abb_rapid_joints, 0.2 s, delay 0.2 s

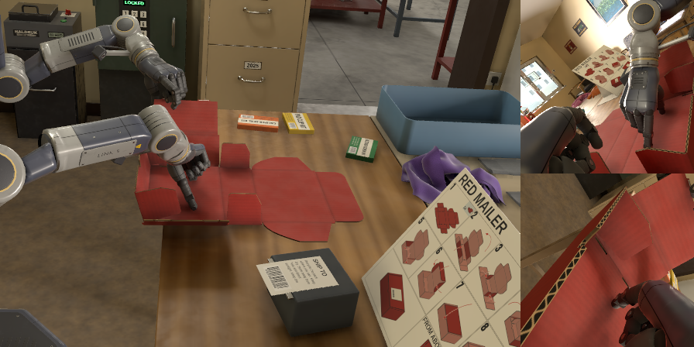R joints 21 42 -64 66 61 -51 -72, 565 -6 12, 39 0 -92, 2 100 1, 73, tips 14 -14 122, 15 106 123, 7 43 74, -10 41 66, -21 39 60. L joints 47 18 -33 92 68 -77 -64, 504 165 115, 28 -38 -88, -53 71 -47, 30, tips 16 -16 107, 16 -78 107, 6 -44 74, -10 -40 66, -21 -39 60. Torso joints 607. Base. Camera 549 -1104 675, 12 86 -49, 99 -9 9
T_ROB_R: MoveAbsJ [21.5,42.2,-64.0,66.2,61.4,-51.2,-71.6], vmax, fine, tool0;
T_ROB_R: g_MoveTo 73.4;
T_ROB_R: Set_thumb [13.5,-13.8,122.1];
T_ROB_R: Set_index [15.2,106.3,123.3];
T_ROB_R: Set_middle [6.5,43.0,74.4];
T_ROB_R: Set_ring [-9.7,40.5,66.1];
T_ROB_R: Set_little [-21.5,39.3,59.9];
T_ROB_L: MoveAbsJ [47.0,18.2,-32.8,91.9,68.3,-76.9,-63.7], vmax, fine, tool0;
T_ROB_L: g_MoveTo 30.2;
T_ROB_L: Set_thumb [15.9,-15.8,107.2];
T_ROB_L: Set_index [15.9,-78.3,107.5];
T_ROB_L: Set_middle [6.5,-43.6,74.3];
T_ROB_L: Set_ring [-9.6,-40.4,65.8];
T_ROB_L: Set_little [-20.9,-39.3,59.7];
Set_torso [607.3];
Set_base [0.0,0.0,0.0];

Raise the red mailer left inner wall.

T_ROB_R: MoveAbsJ [20.6,41.9,-63.9,63.5,62.8,-50.5,-73.7], vmax, fine, tool0;
T_ROB_R: g_MoveTo 58.7;
T_ROB_R: Set_thumb [18.7,-0.8,125.1];
T_ROB_R: Set_index [18.7,91.6,127.0];
T_ROB_R: Set_middle [6.6,43.0,74.5];
T_ROB_R: Set_ring [-9.8,40.6,65.5];
T_ROB_R: Set_little [-21.3,39.3,60.0];
T_ROB_L: MoveAbsJ [41.5,18.2,-35.0,96.7,64.2,-72.5,-55.1], vmax, fine, tool0;
T_ROB_L: g_MoveTo 29.9;
T_ROB_L: Set_thumb [16.4,-16.1,107.1];
T_ROB_L: Set_index [16.0,-78.7,107.6];
T_ROB_L: Set_middle [6.5,-43.6,74.4];
T_ROB_L: Set_little [-21.2,-39.3,59.3];
Set_torso [606.3];
